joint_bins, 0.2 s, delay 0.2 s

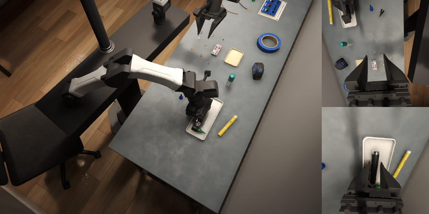R joints 34 56 59 46 97 114, 531 45 831, 34 8 -94, 93 14 35, 29. L joints -4 0 102 73 75 91, 361 235 1009, 12 -26 -96, -99 -10 -10, 45. Camera 659 -382 1743, -29 30 -91, 78 62 -4

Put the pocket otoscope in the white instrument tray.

129 114 125 145 128 128 121 128 128 128 128 128 128 152
